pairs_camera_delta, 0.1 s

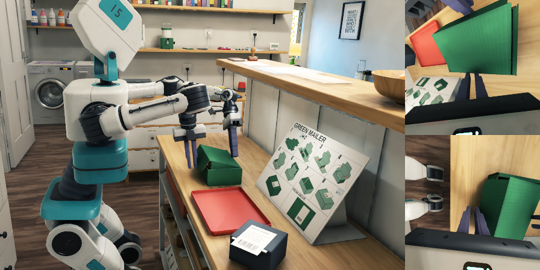R -43 124 1462, 8 95 31, 98 -14 17, 13. L 136 82 1489, 8 98 -18, -19 19 96, 13. Base. Camera 1400, 3 -96 -29

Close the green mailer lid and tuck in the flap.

R: position x=+18 y=-28 z=-4 rotation rx=+0.3 ry=+0.2 rz=-0.5 grip=+1 | L: position x=-3 y=+9 z=+1 rotation rx=+0.1 ry=+0.1 rz=+0.8 grip=+1 | base forward=+0 left=+0 turn_left=+0.0
